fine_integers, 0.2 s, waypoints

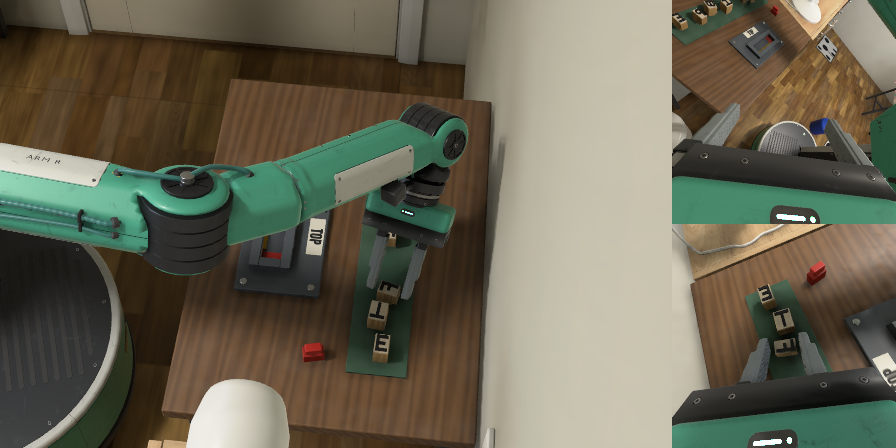R 686 -416 41, -39 -56 -73, -82 57 0, 37. L 523 55 242, -18 -75 -63, -92 -9 38, 110. Base. Camera 425 -1118 1340, 14 52 -84, 97 -25 1
68605,-41567,4054,11351,-21596,4430,3747,52350,5514,24170,18250,-13885,4343,11000,0,0,0

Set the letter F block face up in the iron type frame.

68621,-41494,3539,11364,-21594,4436,3747,52335,5564,24106,18250,-13881,4339,11000,15,9,2
